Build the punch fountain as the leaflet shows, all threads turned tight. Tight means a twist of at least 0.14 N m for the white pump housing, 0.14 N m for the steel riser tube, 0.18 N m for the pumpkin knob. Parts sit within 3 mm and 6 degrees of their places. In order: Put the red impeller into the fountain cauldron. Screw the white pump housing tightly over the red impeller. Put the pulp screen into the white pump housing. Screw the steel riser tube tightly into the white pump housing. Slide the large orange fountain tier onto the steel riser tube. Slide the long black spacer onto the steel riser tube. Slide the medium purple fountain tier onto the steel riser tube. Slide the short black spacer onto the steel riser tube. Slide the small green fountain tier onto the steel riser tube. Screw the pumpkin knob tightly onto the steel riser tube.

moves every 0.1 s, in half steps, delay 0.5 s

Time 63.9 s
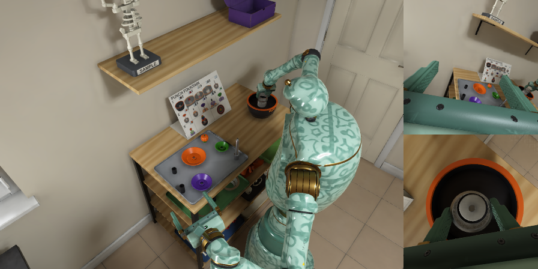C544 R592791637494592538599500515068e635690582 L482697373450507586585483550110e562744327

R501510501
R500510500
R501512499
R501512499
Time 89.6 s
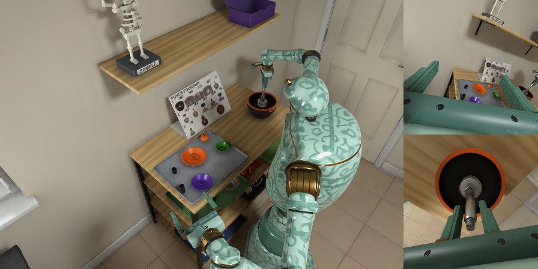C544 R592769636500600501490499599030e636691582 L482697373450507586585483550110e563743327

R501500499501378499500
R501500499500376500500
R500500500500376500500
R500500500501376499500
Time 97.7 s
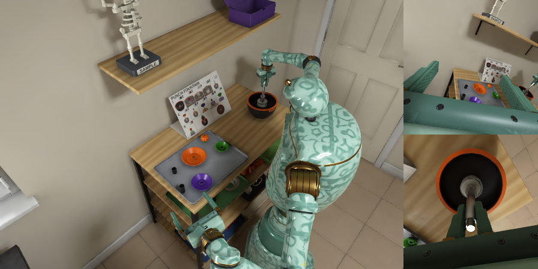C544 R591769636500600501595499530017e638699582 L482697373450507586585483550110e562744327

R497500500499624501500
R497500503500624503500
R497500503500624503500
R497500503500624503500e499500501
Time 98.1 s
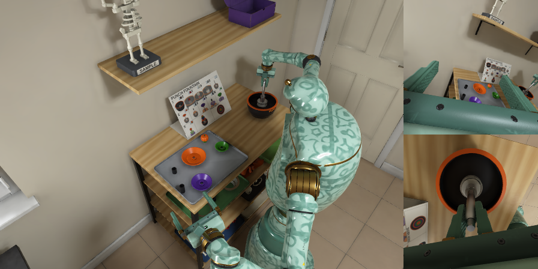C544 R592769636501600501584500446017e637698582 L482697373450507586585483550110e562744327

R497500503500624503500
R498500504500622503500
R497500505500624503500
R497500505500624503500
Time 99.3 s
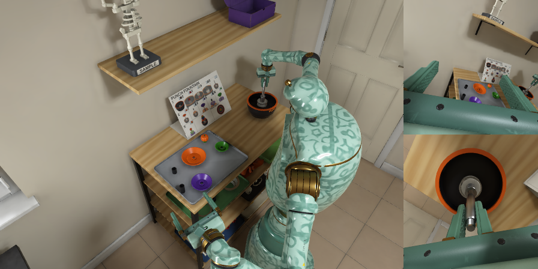C544 R592769636501600500401501511017e636695582 L482698373450507586585483550110e562744327

R501500504501574501500
R500498503501530501500
hold
R501498499500494500500
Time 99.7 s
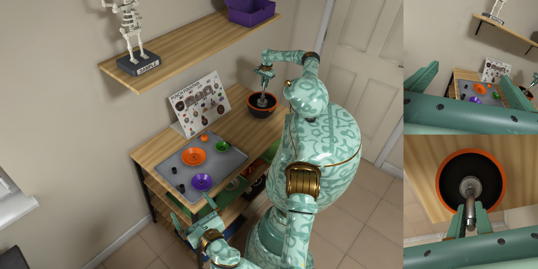C544 R591769636501600500446501584017e636694582 L482697373450507586585483550110e562744327

R501500499500460500500
R500500500500424500500
R500500500500408500500
R500500500500412500500
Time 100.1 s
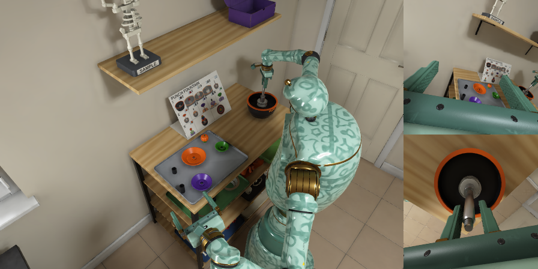C544 R592769636500600501489499599030e636693582 L482697374450507586585483550110e562744327

R500500500500442500500
R500500500500478500470
hold
R500498500
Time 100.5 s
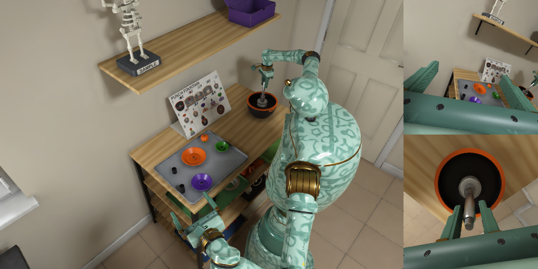C544 R592769636500600500454500589030e636693582 L482697373450507586585483550110e562744327

hold
hold
R500500500501500501500
hold
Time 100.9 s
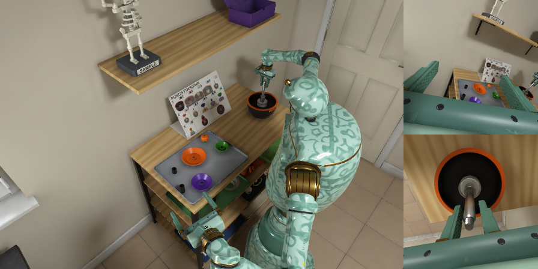C544 R592769636500600500427500568030e636694582 L482697373450507586585483550110e562744327

hold
hold
R499500501501528501500
R499500501500554500500e500502500
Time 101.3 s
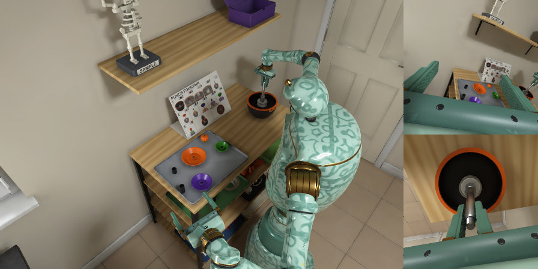C544 R592769636500600500427500568017e636694582 L482697373450507586585483550110e562744327

R500500500500566500500
R500500500501568501500
R500500500501566501500
R499500501501562501500
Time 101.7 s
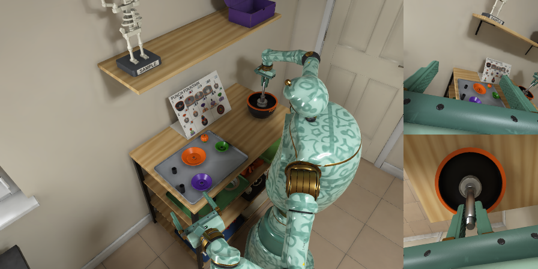C544 R592769636500600500432500573017e636693582 L482697373450507586585483550110e562744327

R500500500501548501500
R500500500501534501500
R497500500500518500500
R499500501500508500500
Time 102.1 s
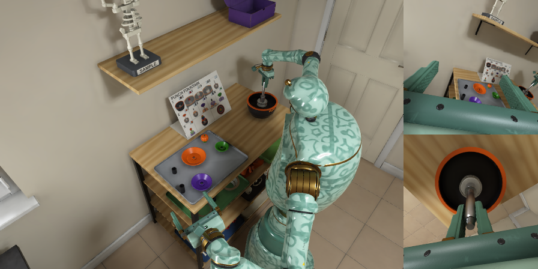C544 R592769636501600500472500596018e636693582 L482697373450507586585483550110e562744327

hold
R500500500
R500500500500502500521
hold
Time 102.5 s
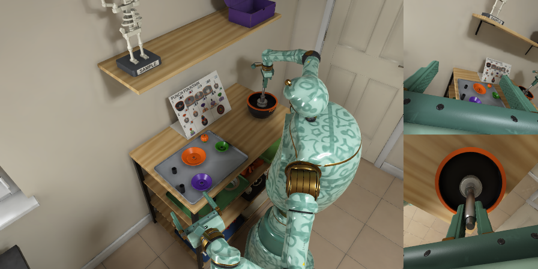C544 R592769636501600500497500600017e635692582 L482697373450507586585483550110e562744327

hold
hold
R500496500500496500500
R500482500501476501500
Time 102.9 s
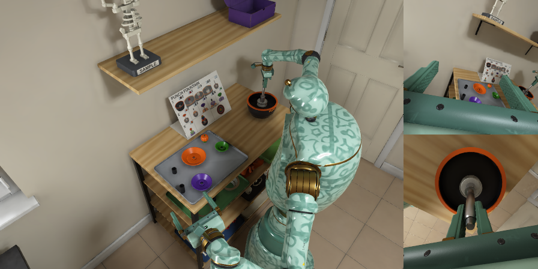C544 R592769636501600500498500600037e635692582 L482697373450507586585483550110e562744327

R500464500501454501500
R501442499500440500500e516496494
R496430496500434500500
R478446479504426502500
R458476460505420503500
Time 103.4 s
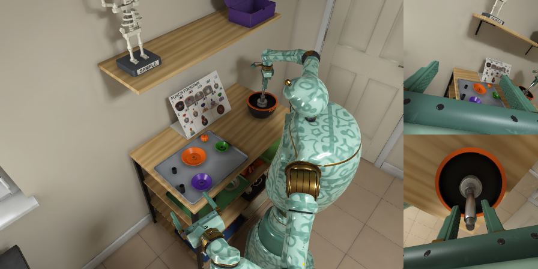C544 R592769636501600500496500600038e636692582 L482697373450507586585483550110e562744327

R437504441510412505500
R426524432511406506500
R422536428514402506500
R420538426517398507506
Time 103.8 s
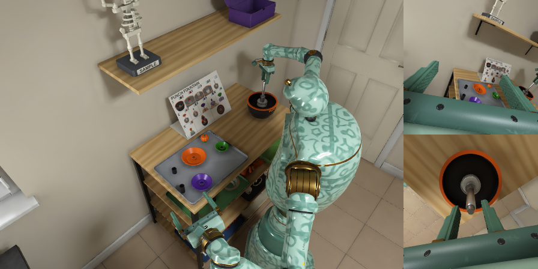C544 R591757635500600501453499588038e639690581 L482697373450507586585483550110e563744327

R419536428518394505500
R418534426522390504500
R420536426525388501500
R422534428528390502500
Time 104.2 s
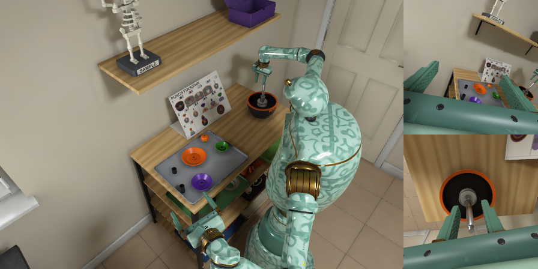C544 R577759623494600506409492541038e640691580 L482698373450507586585483550110e563744327

R420534429531390502500
R420534426533388500500
R419534425537386499500
R418534426540386499500
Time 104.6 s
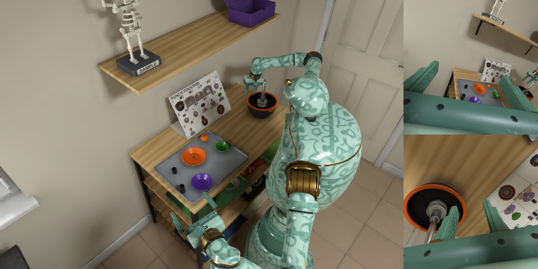C544 R560766608484598513408489463044e636695582 L482697373450507586585483550110e563744327

R420534426544390498500
R420534426547392498500
R420532426550394498500e432548499
R420534426551394497500
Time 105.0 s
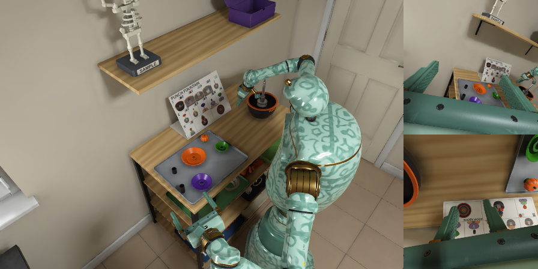C544 R543774592472595517464506407044e627703585 L482697373450507586585483550110e563744327

R418532426552396499500
R419534425555400499500
R420534426557404500500
R422534425558406499500
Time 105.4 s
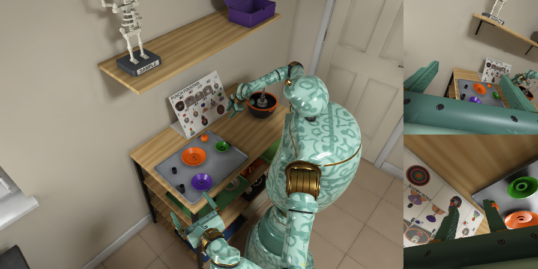C544 R526781577459589519541536416044e614714586 L482697373450507586585483550110e563744327

R423532426558412499500
R420534426558416502500e418530463
R419534425558420502500
R422534428557424500500
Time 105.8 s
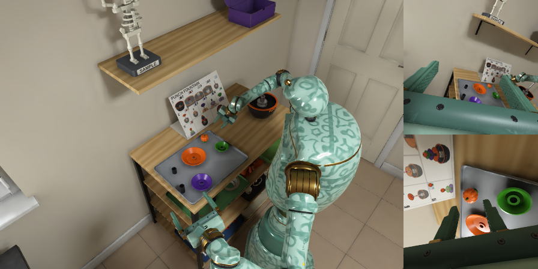C544 R508788561447583518582555484044e598725583 L482697373450507586585483550110e563744327

R427538431554430500500
R435542440551436500500
R454542458547446498500
R477538478540458496500
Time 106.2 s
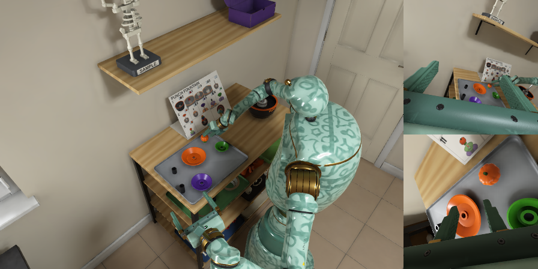C544 R491796545437577514568545557044e581731575 L482698373450507586585483551110e562744327

R492522494524476497500
R500508500
hold
hold
